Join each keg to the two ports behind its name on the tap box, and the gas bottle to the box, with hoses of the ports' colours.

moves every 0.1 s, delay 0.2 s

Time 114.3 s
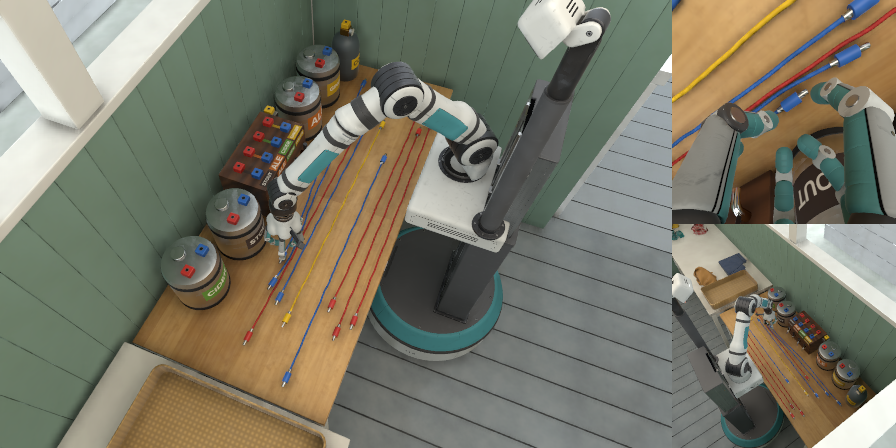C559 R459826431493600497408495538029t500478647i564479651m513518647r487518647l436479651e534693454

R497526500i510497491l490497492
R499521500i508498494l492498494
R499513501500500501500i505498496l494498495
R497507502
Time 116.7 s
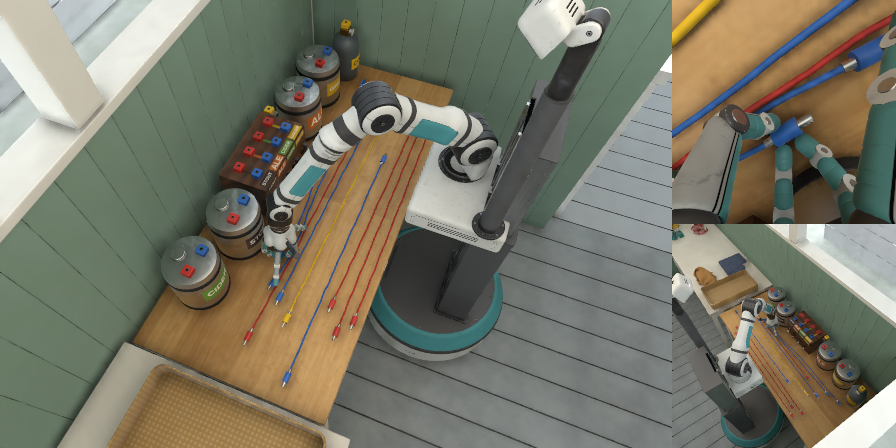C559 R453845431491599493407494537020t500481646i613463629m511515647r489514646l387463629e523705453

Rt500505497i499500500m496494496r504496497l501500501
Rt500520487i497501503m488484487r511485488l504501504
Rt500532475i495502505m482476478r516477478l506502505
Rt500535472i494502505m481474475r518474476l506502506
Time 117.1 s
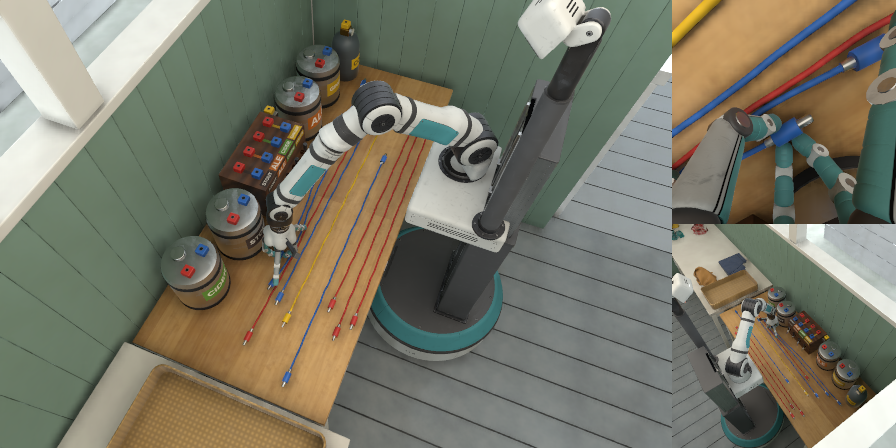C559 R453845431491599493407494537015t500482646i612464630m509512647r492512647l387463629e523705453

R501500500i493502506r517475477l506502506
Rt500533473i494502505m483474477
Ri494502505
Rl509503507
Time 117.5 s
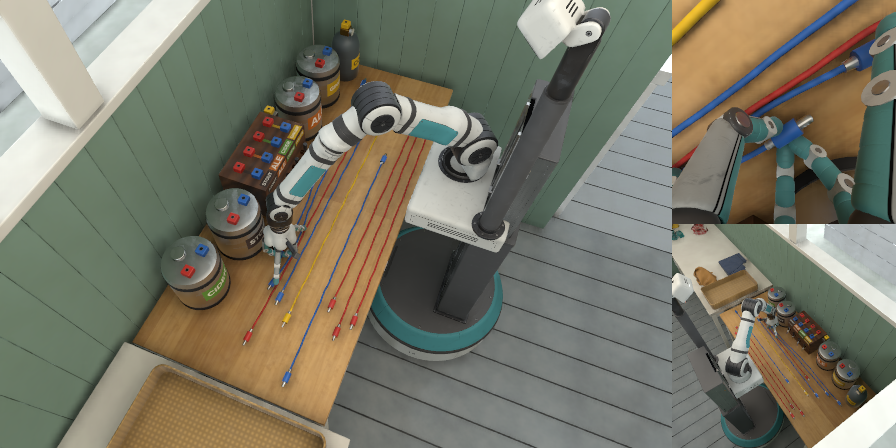C559 R453845431491599493407494537011t500484645i605466636m506511645r494511645l389464631e523705453

hold
Rl509503508
hold
hold
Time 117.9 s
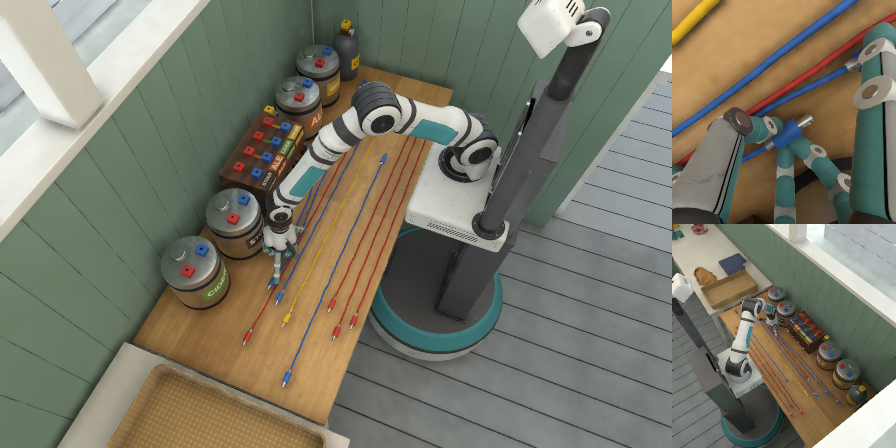C559 R453845432492599494407494537011t500484645i600467640m506511645r494511645l392465633e523705453

hold
Rl506502505
Ri507498494
hold
Ri507498494
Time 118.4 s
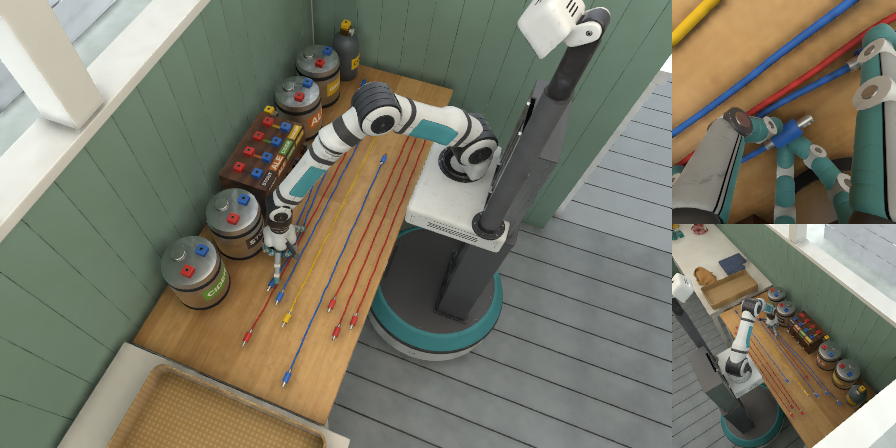C559 R453845432492599494407494537011t500484645i600467640m506511645r494511645l392465633e523705453

Ri508497492
hold
hold
hold
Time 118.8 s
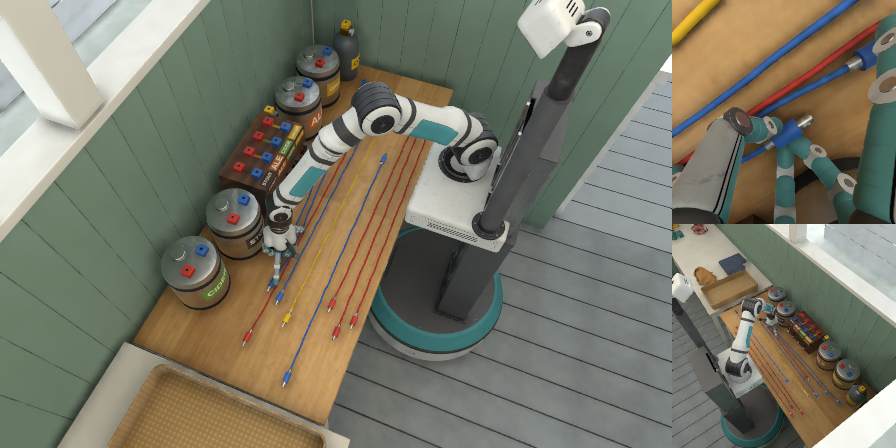C559 R453845431492599494407494537011t500484645i608465633m506511645r494511645l392465633e523705453

hold
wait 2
R499492495
R496482489
R493466480500500502500
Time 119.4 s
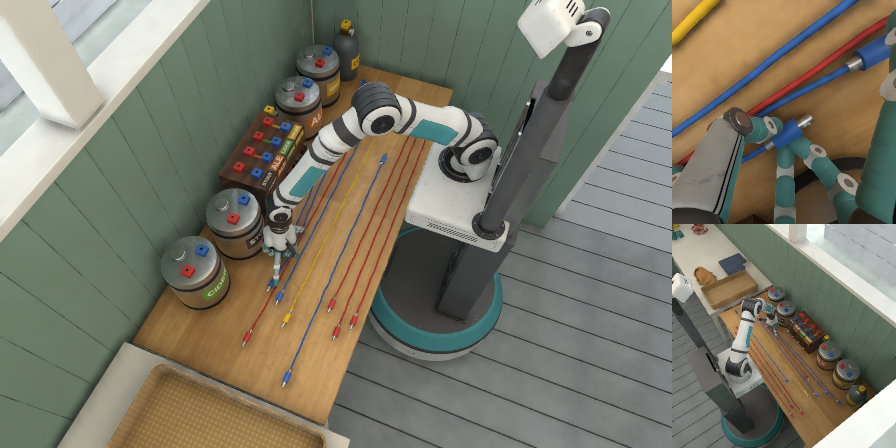C559 R453845431492599494407494537011t500484645i611464630m506511645r494511645l392465633e523705453

R492453475502499502500
R497446476502491504500
R503447483502482506500
R508455494503472508500
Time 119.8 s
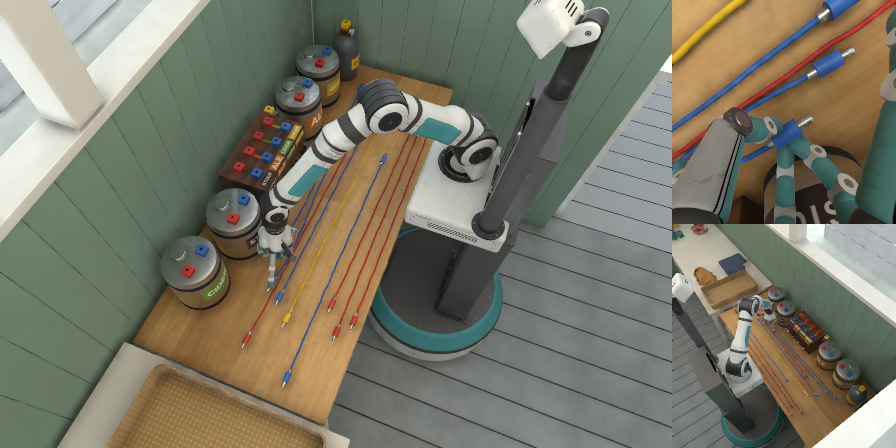C559 R450830423489599495407492535011t500484645i611464630m506511645r494511645l397467638e530698450

R511465502504466509500
R512473506505463508500
R510476506506462508500
R508479506507462508500
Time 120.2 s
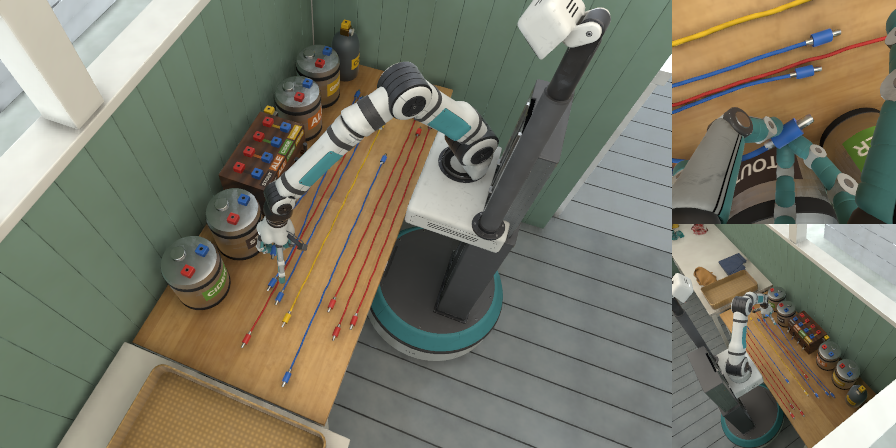C559 R452814420481598494402481499011t500484645i611464630m506511645r494511645l398467638e539689452

R508480506508463509500
R507480506509463509500
R506481506509463509500
R504482507510464509500
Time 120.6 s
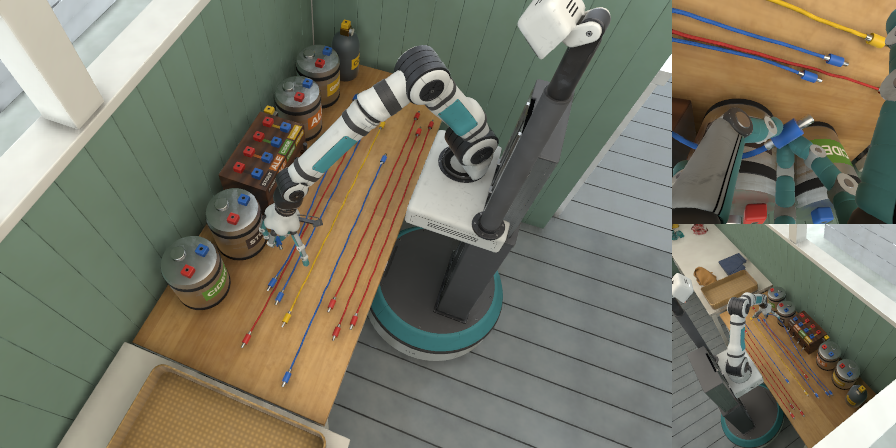C559 R456804423472596490425472440011t500484645i611464630m506511645r494511645l398467638e550680456

R503482507511464509500
R503481508512464510500
R502479509512465511500
R501475512513466514500
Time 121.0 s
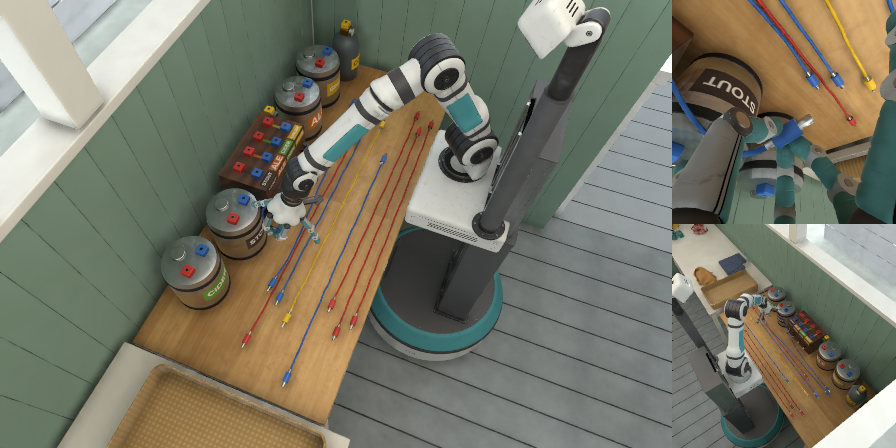C559 R457796425466593488470477407011t500484645i611464630m506511645r494511645l398467638e557676459

R499468516512470518500
R494455525507483524500
R488444533500496529500
R483441538496504532500
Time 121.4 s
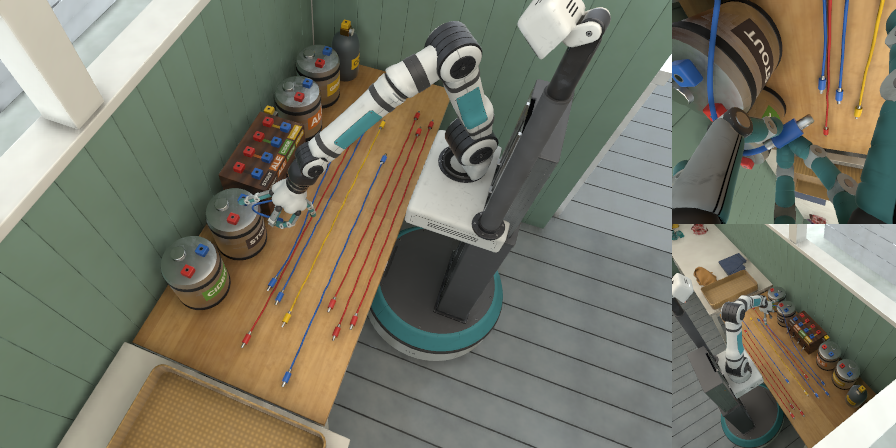C559 R456784431451586485518493402011t500484645i611464630m506511645r494511645l398467638e569670465

R479447540494508532500
R475465536496508528500
R474485531499508523500
R478507518501508514500
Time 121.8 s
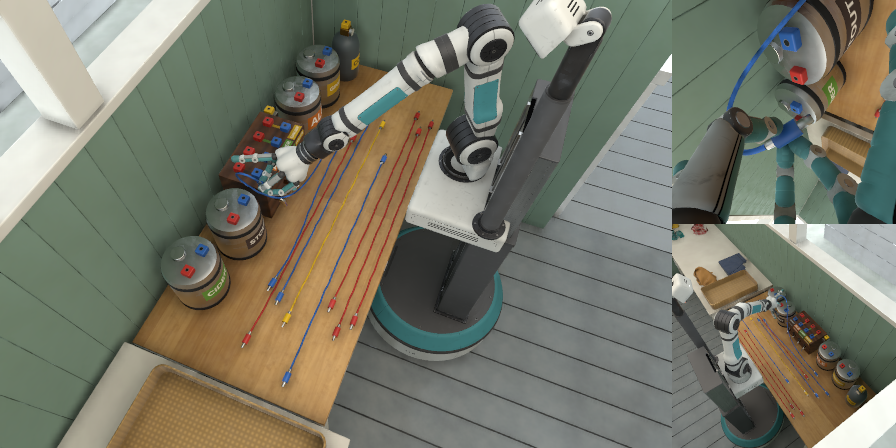C559 R447760446418555486514496401011t500484645i611464630m506511645r494511645l398467638e580668470

R483522507503509506500
R484531501504508502500
R485534500503507501500
R487529501
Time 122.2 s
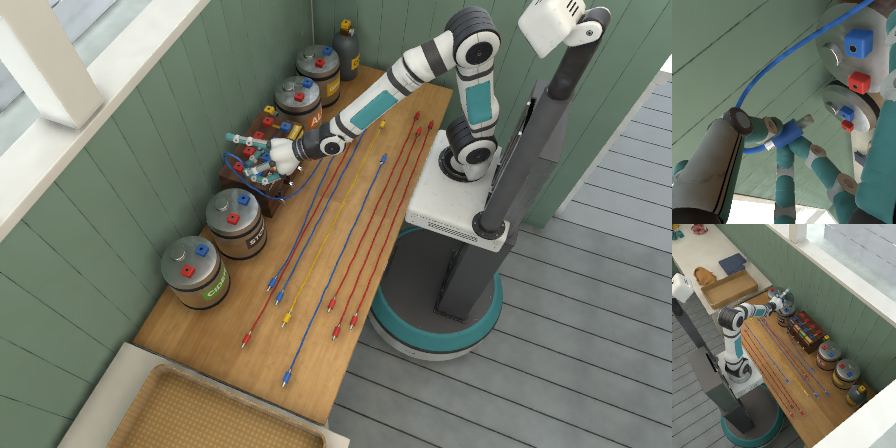C559 R438764452409540497503500400011t500484645i611464630m506511645r494511645l398467638e567671467

R491521501500502500500
R496510501
R500503500
hold
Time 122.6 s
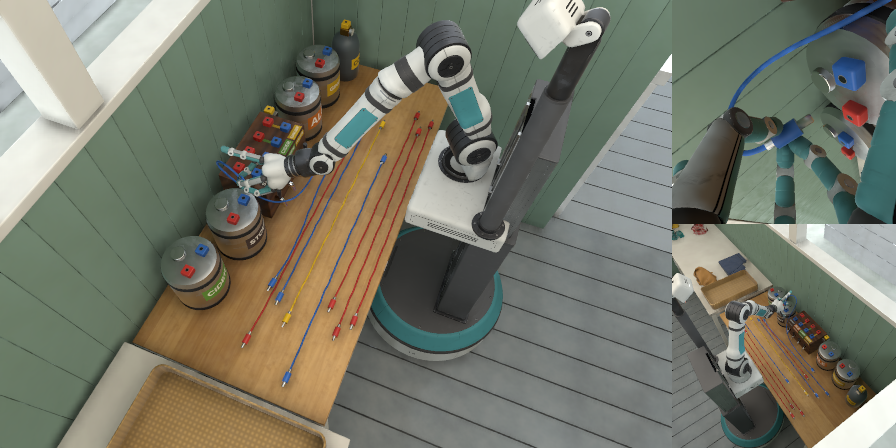C559 R432776453408540503498502400011t500484645i611464630m506511645r494511645l398467638e557675465

hold
hold
R500505500501502505500
R500511499502505509500
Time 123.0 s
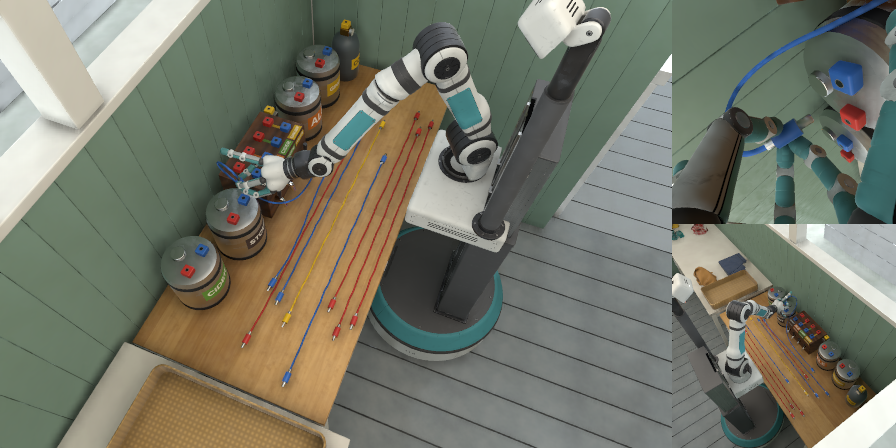C559 R432776453408540503498502400011t500484645i611464630m506511645r494511645l398467638e557675464

R499518498502508513500
R499519498502509515500
R499520499502509515500
R500517500502508513500
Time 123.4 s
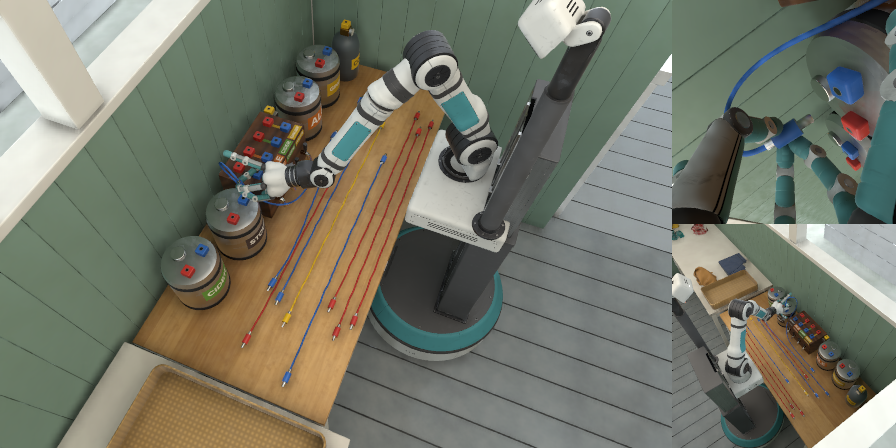C559 R431782452404527511489504401011t500484645i611464630m506511645r494511645l398467638e546682459

R501514500501505508500
R501510500
R501506501500501501500
R502504501
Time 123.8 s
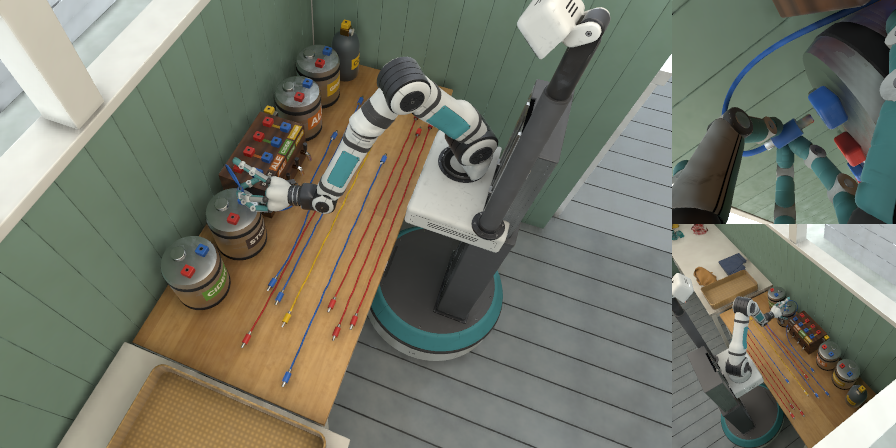C559 R430789452403512521480504402011t500484645i611464630m506511645r494511645l398467638e536691454

R502503500
R501503500
hold
hold
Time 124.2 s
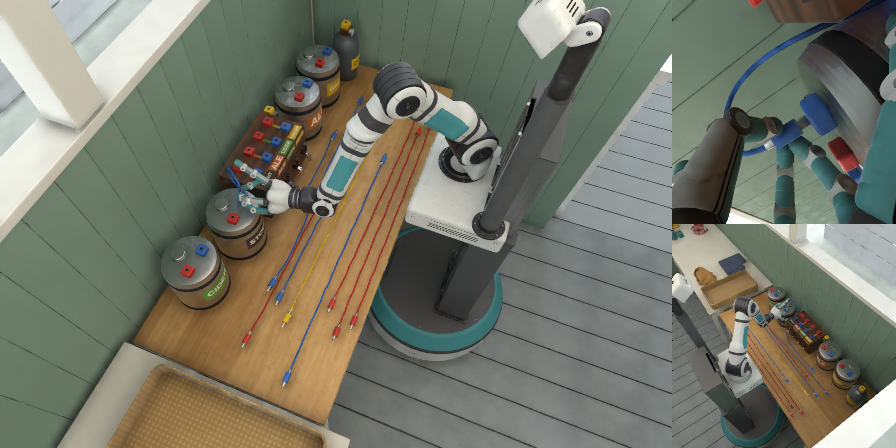C559 R431790452403511521479504402011t500484645i611464630m506511645r493511645l398467638e535692453

hold
R501504501500499500500
R501505501
R501506501499500500500
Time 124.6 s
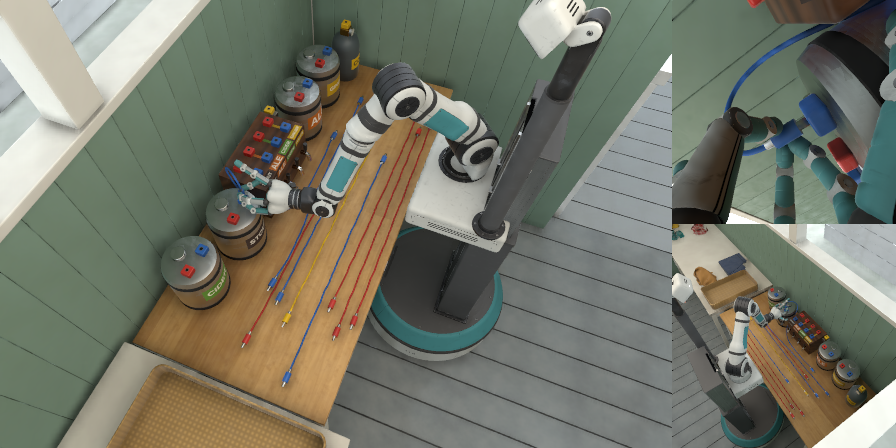C559 R431790452403511521479504402011t500484645i611464630m506511645r493511645l398467638e535692453

R502507500499500500500
hold
hold
hold
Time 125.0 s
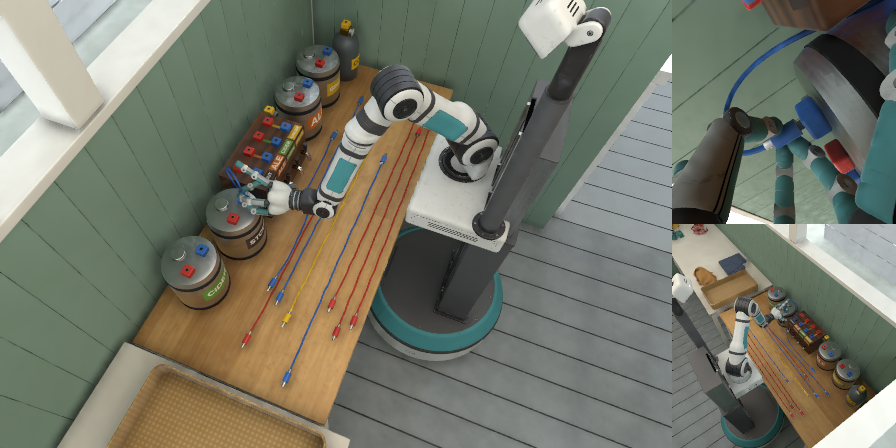C559 R431791452403510521479503402011t500484645i611464630m505511645r493511645l398467638e534693453

Rt500503495m503504499r497505499
Rt500485498m506508500r494508500
Rt500487496
Rt500485497m507507499r494508499
R501498501t500496502m507508499r494508500
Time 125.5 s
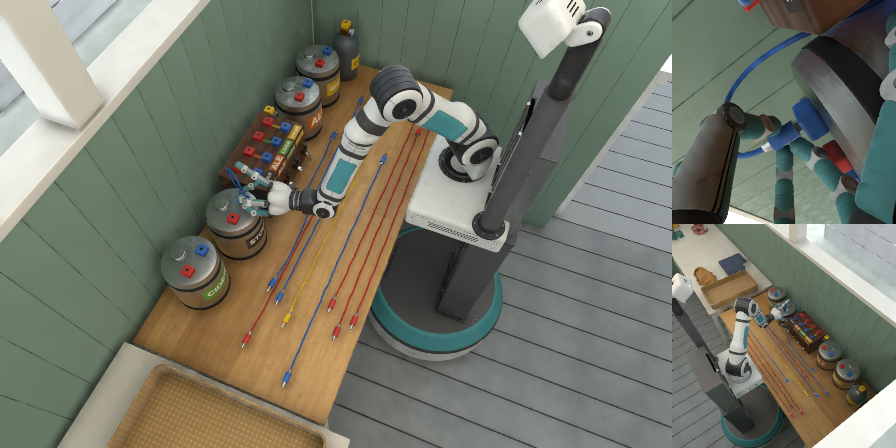C559 R431792452403511521479503402022t500478643i611464630m508515644r490515644l398467638e534693453

Rt500503504i502500499m505506500r497505500
Rt500506504m503504501r499502501
Rt500505502
Rt500502501i499500500m500499502r500499502
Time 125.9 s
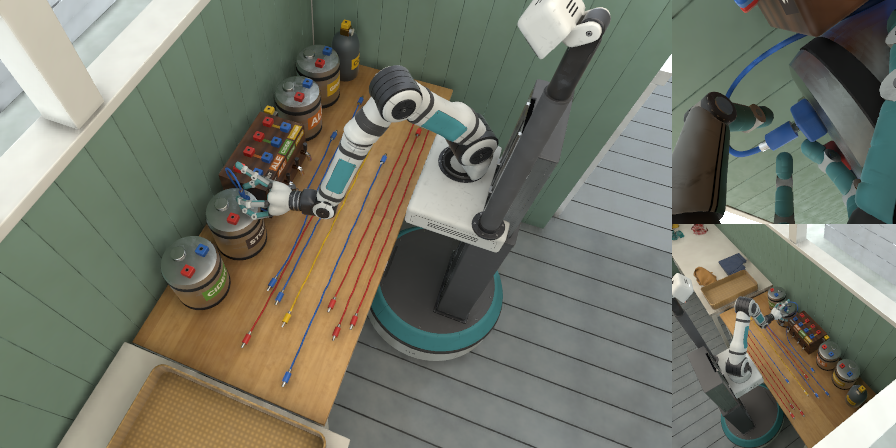C559 R431792452403511521480503402039t500473645i612463629m515523644r484523644l398467638e533694453

Rt500500501m500498502
Rt500499501m500498502
hold
Ri503500498
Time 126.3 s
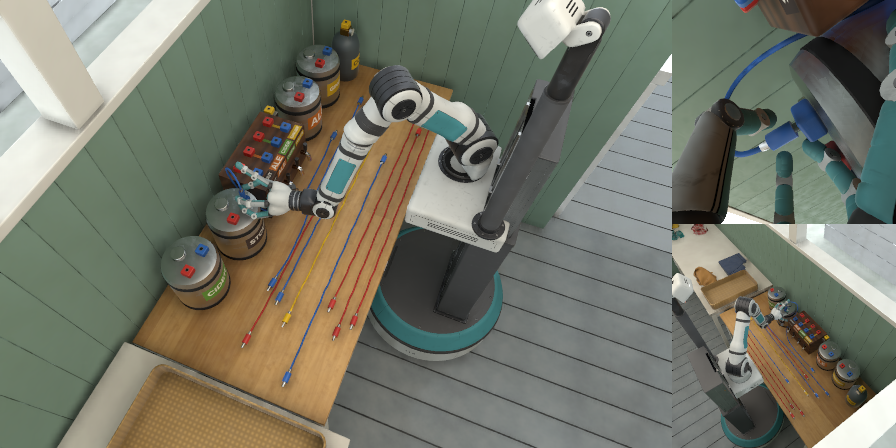C559 R431792452403511521479503402038t500474646i610464630m515523646r484522646l398467638e533694453

R501496501i505500497
R501494501499500500500
R502495501497498495500i501500500
R501496502494495489500i498500501
R501496503492490485500i497500502
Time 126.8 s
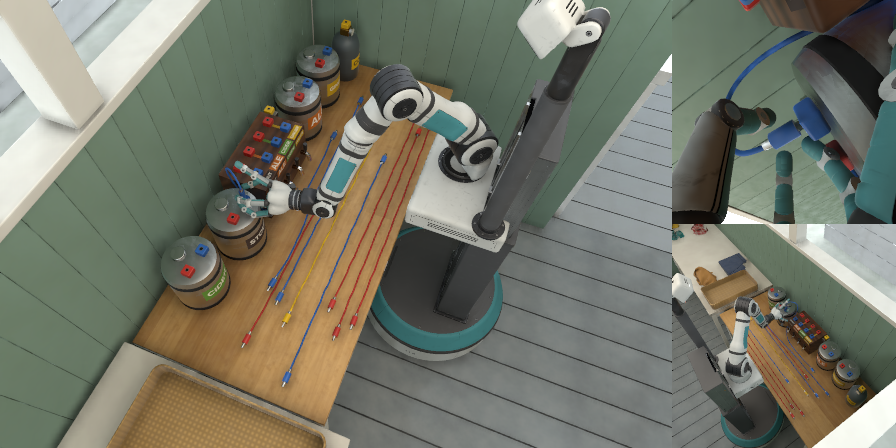C559 R430791452403511521480502402037t500474647i614464627m515522646r484522646l398467638e534693453

R501496503492486483500
R501496503495485482500
R501496502498485482500
R500496501501489479500
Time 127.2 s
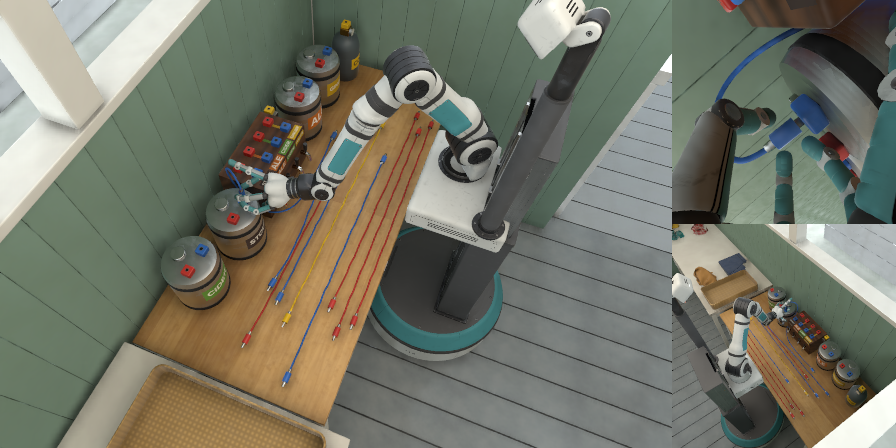C559 R430791453406534503495495400037t500474647i612464629m515522646r484522646l398467638e544683463

R499497502502493476500
R499496501503496475500
R499497502503499475500
R499497500504499474500
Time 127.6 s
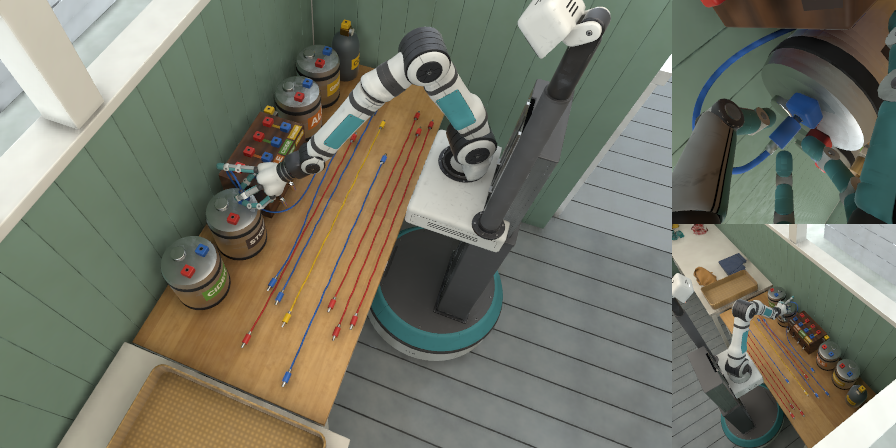C559 R430791453422562491507495400037t500474647i612464629m515522646r484522646l398467638e550679467

R499498499504498472500
R499498500505496471500
R499498501506494471500
R499498500505495473500
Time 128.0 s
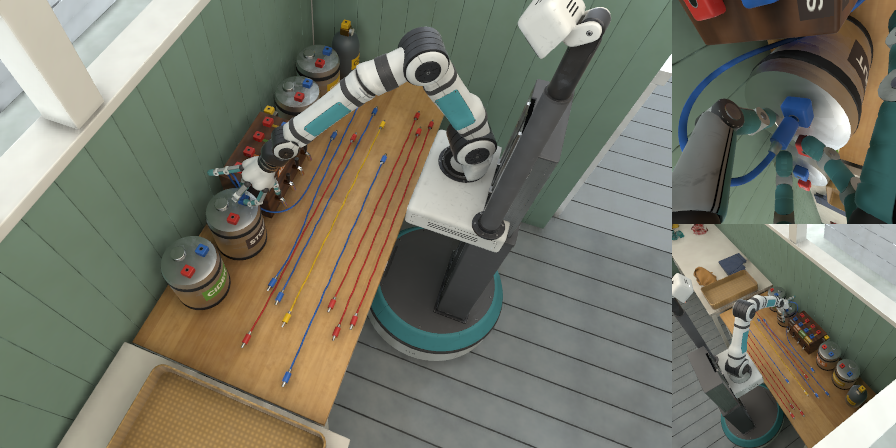C559 R430791453447584493508497400037t500474647i612464629m515522646r484522646l398467638e547680467

R499499500504497476500
R500499500503498483500
hold
hold
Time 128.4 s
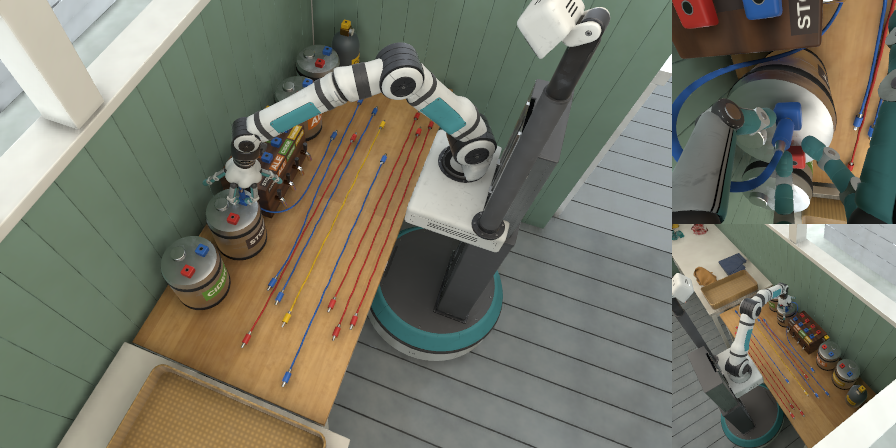C559 R429791453486599498514500401037t500474647i612464629m515522646r484522646l398467638e532692465

hold
Rl498499498
Rt500504500i501500500m498497500r502498500l490497491
Rt500505500m498496500r502497500
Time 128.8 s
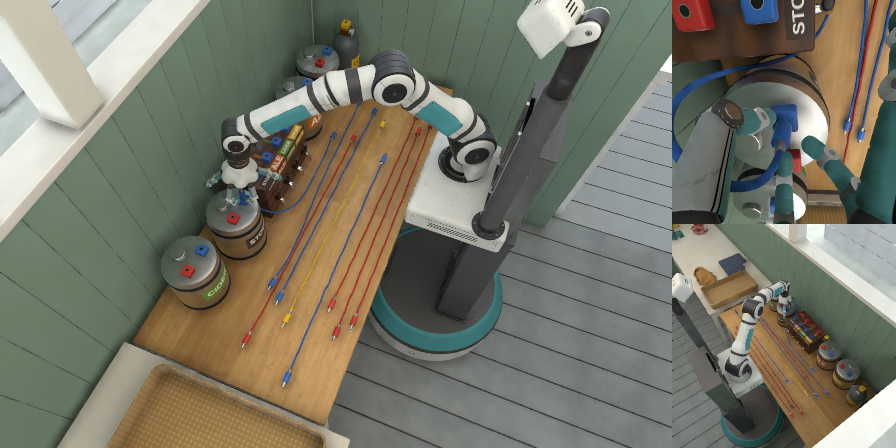C559 R430791453490599499514500401037t500474647i612464629m515522646r484522646l398467638e532693465

Rt500505500m498496500r502497500l490497491
Rt500505500m497496500r502496500
Rt500505500m497496500r502496500
Rt500505500m497496500r502496500
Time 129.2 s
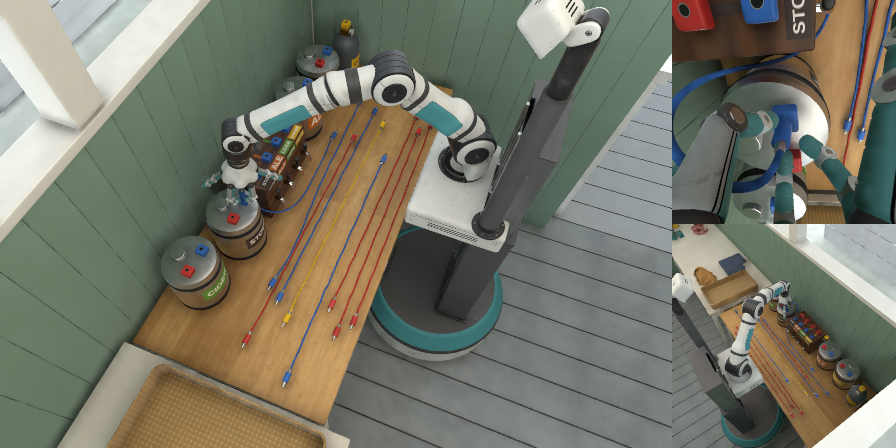C559 R430791453490599499514500401029t500479647i613463629m514518647r486519646l392465634e532693465

Rt500501500m497496500r503496500
Rt500499500m497496500
Rm497496500r503496500
Rm497496500r503496500
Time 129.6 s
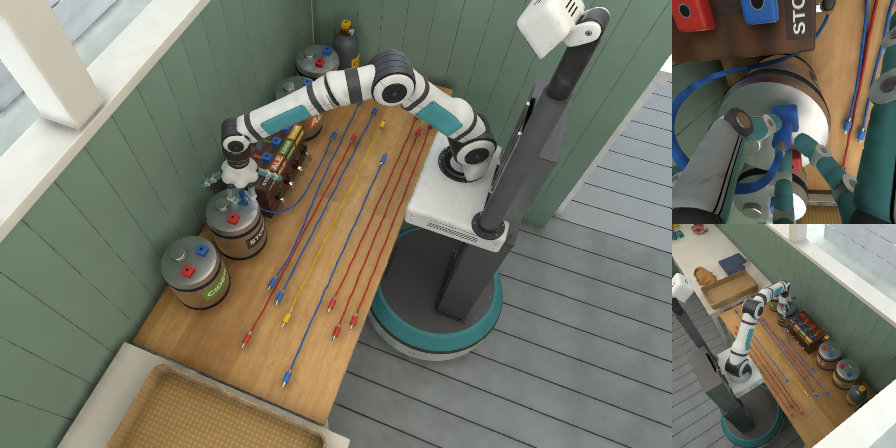C559 R430791453490599499514500401021t500482647i613464629m511515647r488516646l392465633e532693465

Rm497495500r503496500
Rm497495500r503496500
R501499501m500499500r503496500
Rt500502500m499498499r501499500
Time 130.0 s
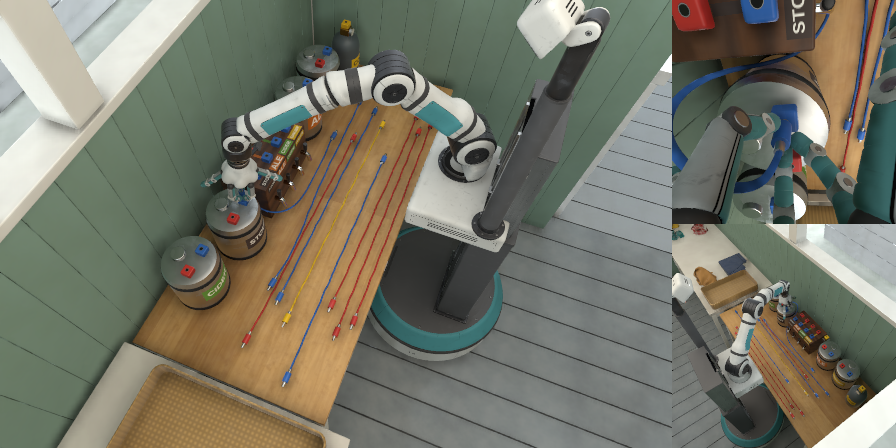C559 R430791453490599499514500401015t500480647i613464629m507510647r492511647l392465633e532693465

Rt500517490i498500501m490487490r509489491l497499497
Rt500530479i496501504m482477479r515479481l500499500
Rt500530478i494502505m482476478r516478480l504501503
Rt500526482i494502505m484479481r514481483l505502504
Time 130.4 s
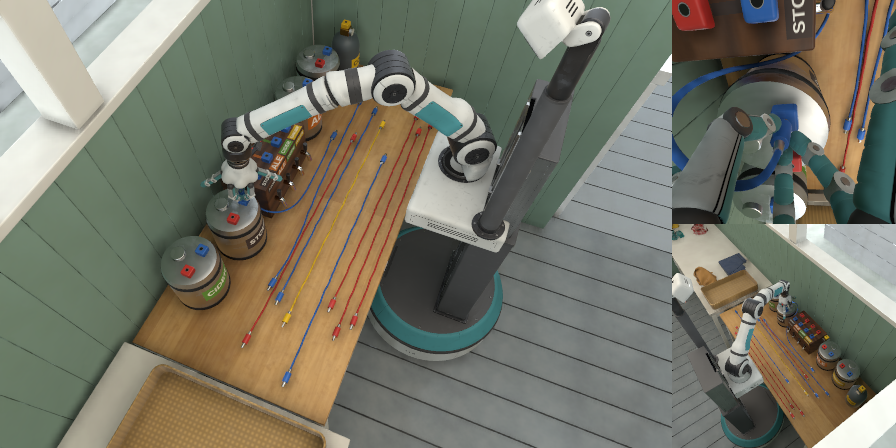C559 R430791453490599499514500401010t500483646i611464631m507509647r493509646l392465634e531693465

Ri494502505m485479482l506502505
Rt500525483i494502505l506502504
Ri494502504l506502504
Ri494502504
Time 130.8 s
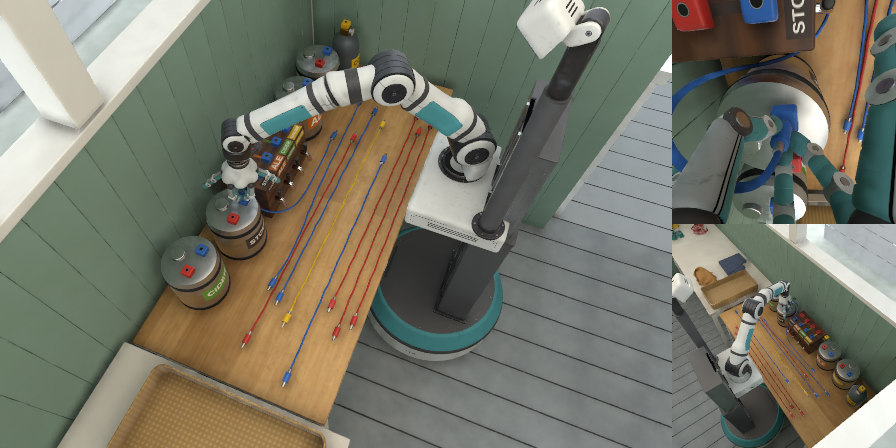C559 R430791453490599498514500401010t500483646i605466636m506509647r493509646l397466638e531693465

Ri494502504l504502503
Rt500528479i493502504m483476478r516479480l504502502
Rt500531476m481474475r518476477l503501502
Rt500534473m480472472r520474474
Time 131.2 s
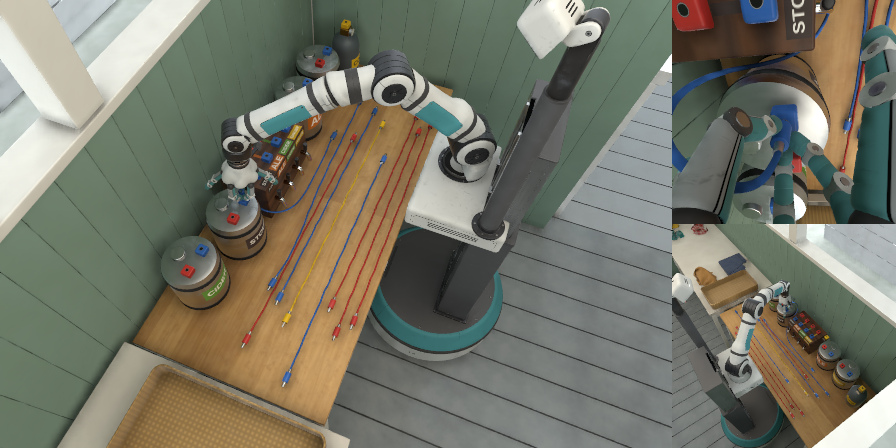C559 R430791453490599498514500401010t500483646i598468641m506509647r493509646l403469642e531693465

Ri493502503l507502503
Ri492503503l505501502
R501498501500500500500i478507508r519474474l522507509
Ri478507507l522507508
Ri477507506l522507507
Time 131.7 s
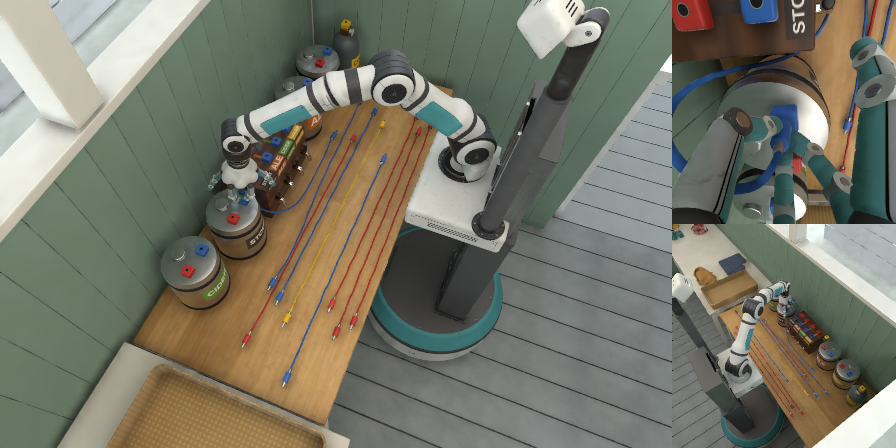C559 R430791453490599498514500401009t500484646i588471645m506509647r493509646l410471645e531693465

Ri477508503l520507504
Ri481506501l515505502
Ri485505500l512504500
Ri489504498l509503499
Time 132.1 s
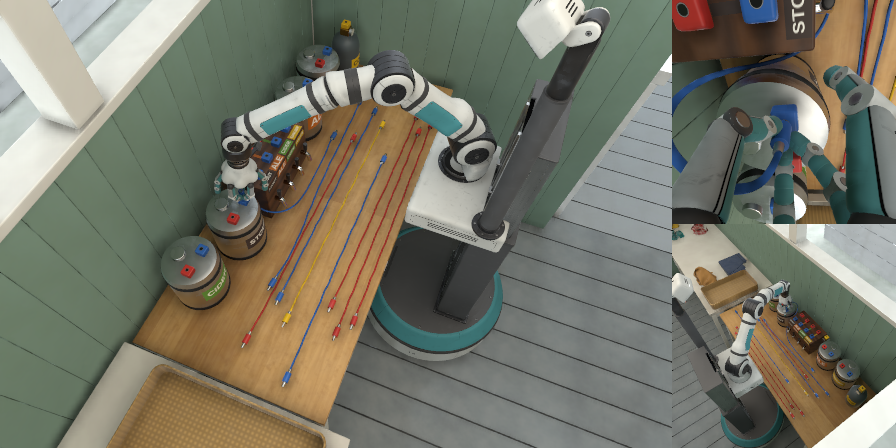C559 R430791453490600498514500401009t500484646i560480653m506509647r493509646l436479653e531693465

hold
hold
R501489501
R501478501
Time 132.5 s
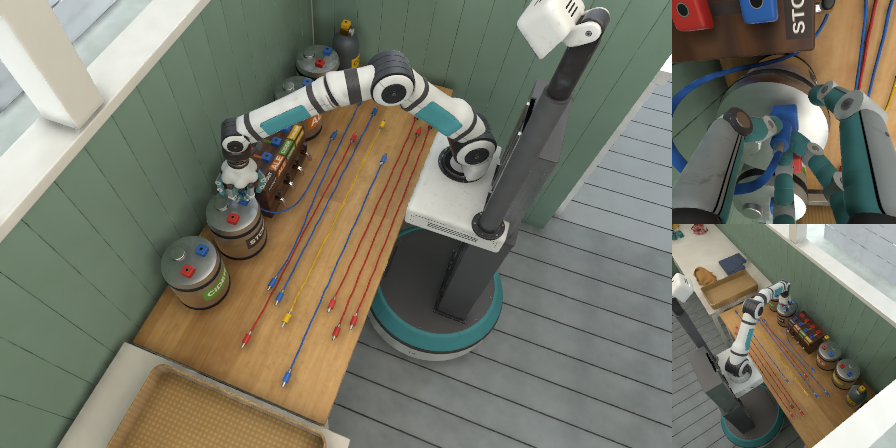C559 R430791453490600498514500401009t500484646i546485651m506509647r493509646l447483653e531693465

R502461501
R504453505500501500500
R509457527500505501500
R515473551500508501500
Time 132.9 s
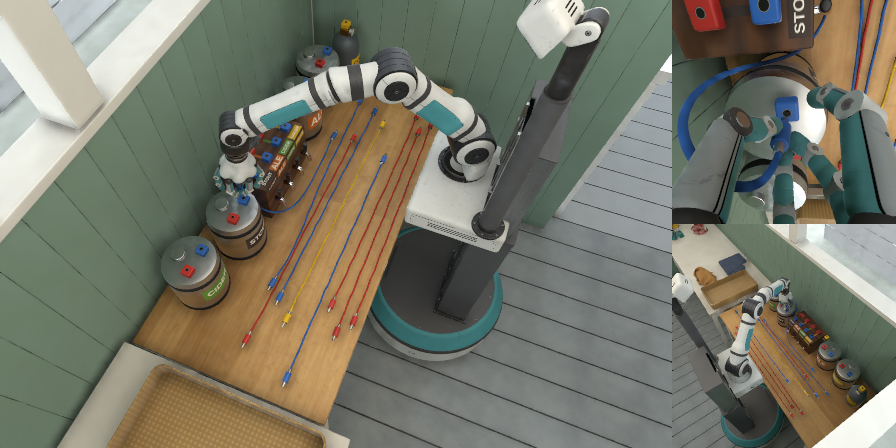C559 R430783453490599498514500401009t500483646i546485651m506508646r493509646l448483653e533691465

R518492562500510501500
R516508557500509500500
R511525536502506500500
R505535515503503500500
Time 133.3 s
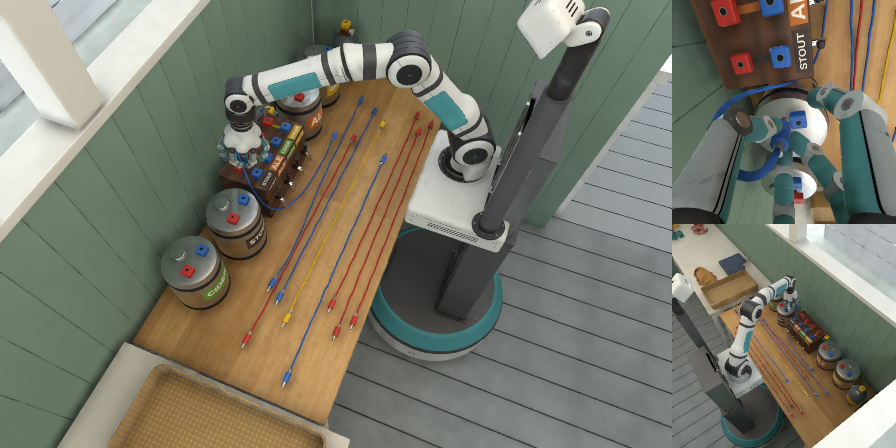C559 R435771473488599499502500400009t500483646i546485651m506508646r493509646l448483653e542684474

R502533502
R502524500
R502511501
R502503501
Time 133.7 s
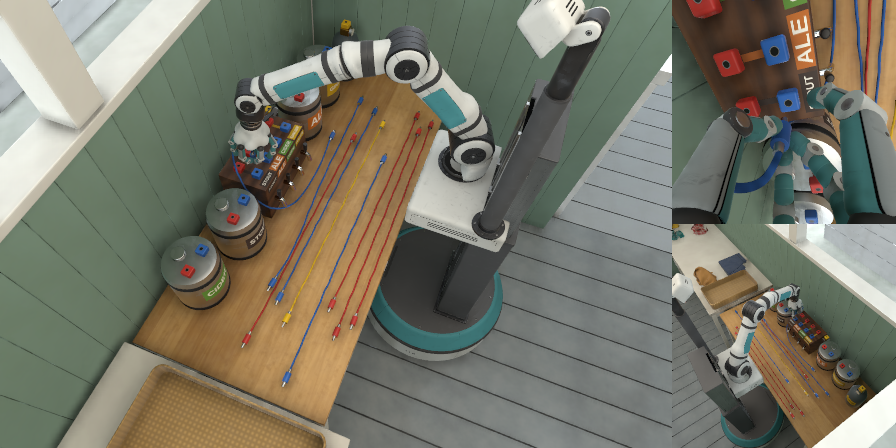C559 R437783480489599502498502400009t500483646i546485651m506508646r493509646l448483653e540685474

hold
hold
hold
hold
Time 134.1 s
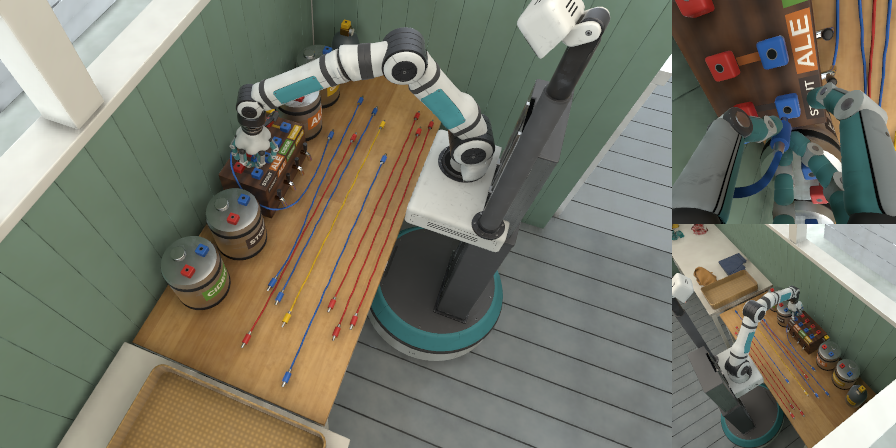C559 R437787480489599502498502400009t500483646i546485651m506508646r493509646l448483653e539686474

hold
R502498500
hold
hold
hold
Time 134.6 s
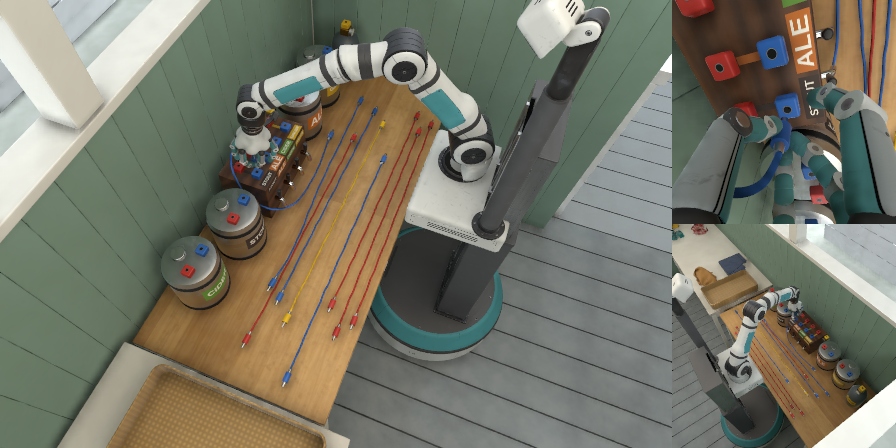C559 R437786480489599502498502400009t500483646i546485651m506508646r493509646l448483653e539686474

R501507500500500501500
R501515500499500502500
R501516500
R501511501
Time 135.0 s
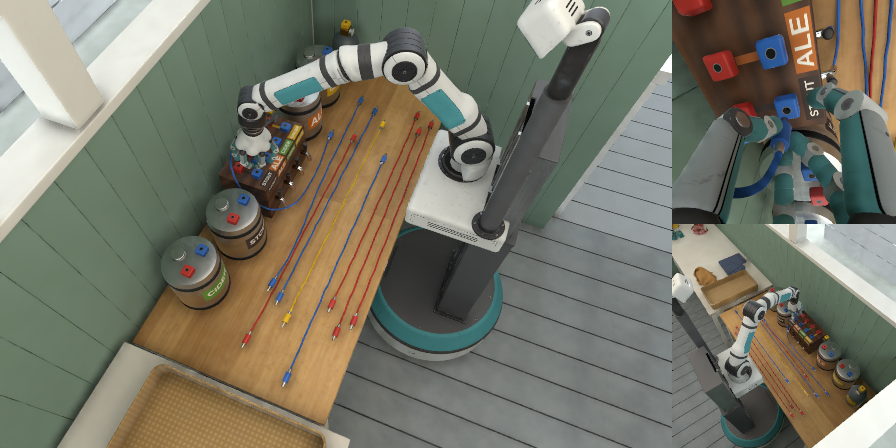C559 R437789479488599502499502400009t500483646i546485651m506508646r493509646l448483653e539686474

R501507501
R502505501
R502504501
R501505500
